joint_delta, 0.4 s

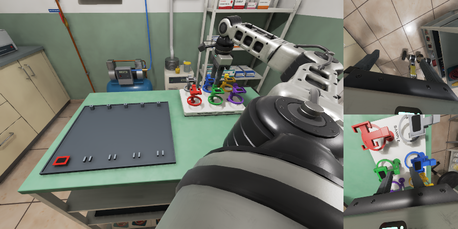R joints 98 103 -84 79 83 -96 -64, 267 -670 1006, 9 -8 -99, 63 -77 12, 46. L joints -30 124 33 98 118 -84 25, 420 358 1068, 0 0 -100, 0 -100 0, 110. Torso joints 401. Base. Head -55 40. Camera 89 -70 1284, 44 -63 -64, -82 -57 0

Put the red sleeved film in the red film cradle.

R509478481667531486688500 B500500500
